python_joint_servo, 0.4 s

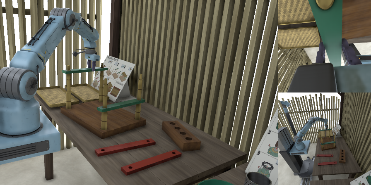R joints -43 50 -1 62 -22 80 12, 540 438 1002, 0 0 -100, 13 -99 0, 39. Torso joints 538. Base. Camera -93 -967 1308, 56 78 -28, 82 -57 8
arm.servo_j([-0.746, 0.870, -0.014, 1.089, -0.383, 1.398, 0.201])
arm.gripper.move(0.039)
torso.move(0.538)
base.move(0.000, 0.000, 0.000)

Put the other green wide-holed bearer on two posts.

arm.servo_j([-0.745, 0.891, -0.011, 1.121, -0.362, 1.333, 0.226])
arm.gripper.move(0.030)
